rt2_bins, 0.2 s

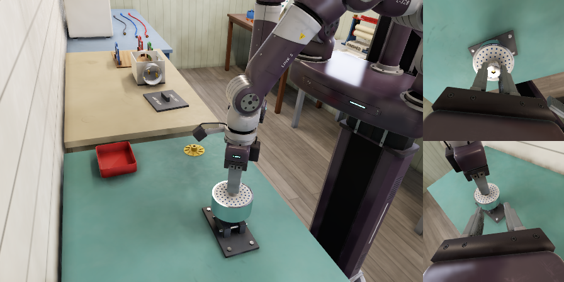R 413 -67 197, 64 52 -57, 63 -77 1, 46. L 488 29 151, 0 0 -100, -66 -75 0, 27. Base. Camera 863 479 620, -48 -71 -52, -85 53 6

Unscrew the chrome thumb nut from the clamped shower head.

0 128 128 128 128 128 128 130 128 128 128 127 130 134 253 128 128 128
